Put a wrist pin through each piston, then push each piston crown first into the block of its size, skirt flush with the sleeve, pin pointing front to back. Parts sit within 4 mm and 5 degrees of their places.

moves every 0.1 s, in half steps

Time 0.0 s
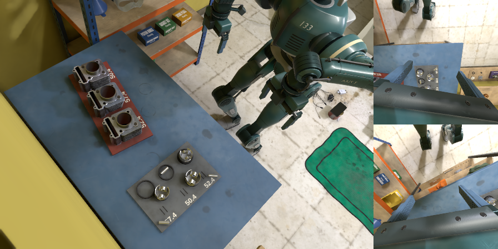C561 R547707459500600501548501412110e537660533 L589684369500600500547500412110e664636369

hold
B503502501
B512508502
B524516504
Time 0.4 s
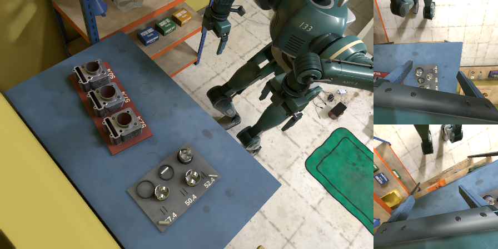C561 R546707456499600500548501412110e536660531 L588683366500600500547500412110e663636367

B535523506
B543528508
B548531509
B549532509
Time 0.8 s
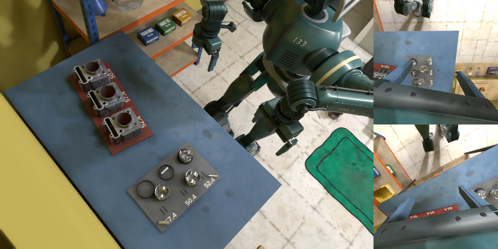C561 R536707433499600500550501413110e525660510 L580684344500600500549500413110e656636349

B546531509
B540527508
B533522506
B523515504
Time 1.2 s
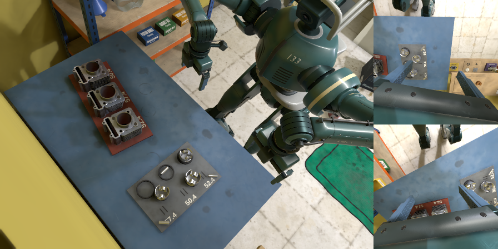C561 R527707412500600501552501415110e514660487 L573684324500600500551500414110e649636329

B511507502
hold
hold
hold
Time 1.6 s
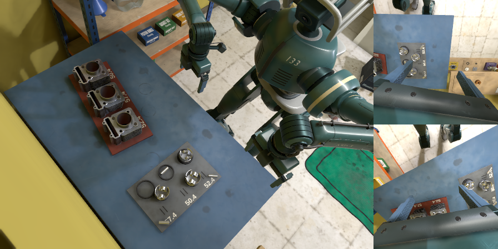C561 R527707411499600501552501415110e513660484 L573684323500600500551500414110e648636327

hold
hold
hold
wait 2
L500502497501498502500
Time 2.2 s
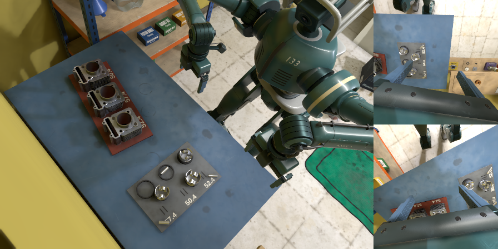C561 R527707411499600501552501415110e513660484 L573684323500600500551500414110e648636327

L504504495501494504500
L507506490502490506500
L506510485503488508500
L507514482505484509500e525510493
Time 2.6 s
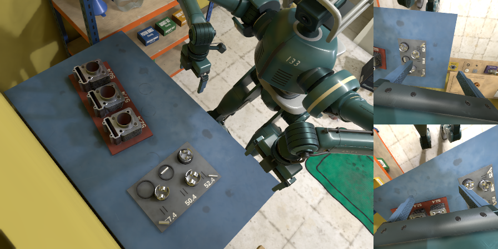C561 R527707411500600501552501415110e513660484 L574686320495600502558505419110e651638325

L511516481506480511500e532512496
L511518481508478514500e540520492
L511522479511474517500e541526488
L510526477512472519500e544530489
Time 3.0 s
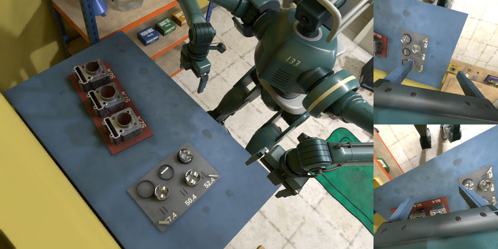C561 R527707411500600500552501415110e513660484 L576690315483598507571517431110e659642323

L510530480513470520500e547536489
L508534484516468521500e550542489
L506536488520466523500e549550488
L501542489521468524500e549558488
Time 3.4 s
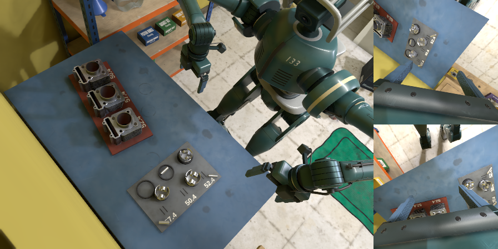C561 R527707411500600501552501415110e513660484 L578698312464592513580538454110e669652321

L500550487518470524500e545564490
L498560484513474523500e543574490
L495568476501480522500e535578490
L492576473490490520500e530582492
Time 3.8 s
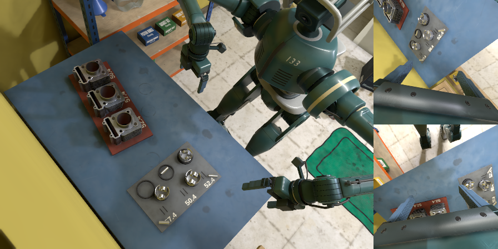C561 R527707411500600500552501415110e513660484 L577711308447584511579554470110e679667319

L489580479482498519500e525584496
L479574489476504518500e512584496
L467564503473508521500e505582496
Re500504500 L458556517473514524500e497582500
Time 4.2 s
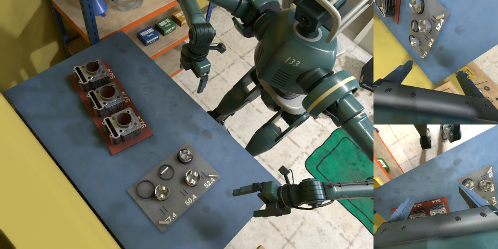C561 R527707411499600501552501415110e513660484 L572727307435576499569559457110e682685318

L444542533471518528500e487582500
L430520544469520532500e477576500
L423494544462524536500e472564499
L420460537453526541500e469546496
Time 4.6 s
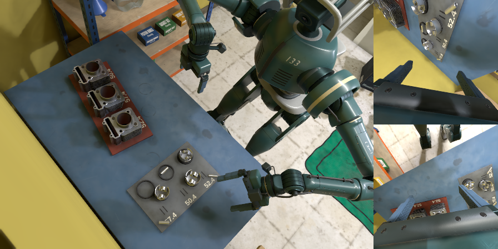C561 R527707411499600501552501415110e513660484 L556729315417556495544558432110e677702318

L422430527441526545500e468524492
L430406524435528547500e469506489
L440394531430530546500e470496488
L450392543427530546500e470490488
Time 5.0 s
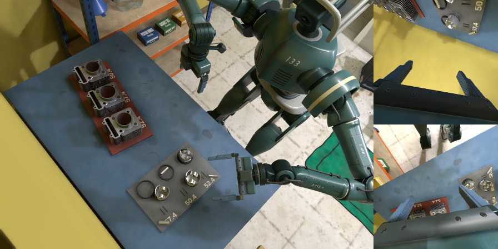C561 R527707411499600501552501415110e513660484 L541709322402521496510525404110e670705316

L460398563429534545500e470488488
L471406580426536542500e467486487
L482420592425538540500e466484488
L494436603424540539500e469480489
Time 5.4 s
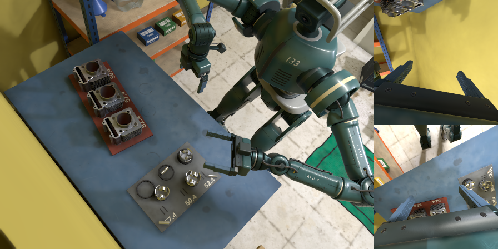C561 R527707411499600501552501415110e513660484 L536690341402493520483469407110e663702313

L505454608424542536500
L513476609423542531500
L519496604424540529500e471474492
L525514595423540524500
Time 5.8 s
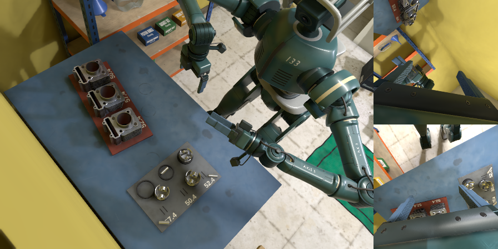C561 R527707411499600501552501415110e513660484 L538685361414492550473424441110e657696310

L531532582422540520500
L533546566423538519500
L534558547425536515500
L532566528427532510500
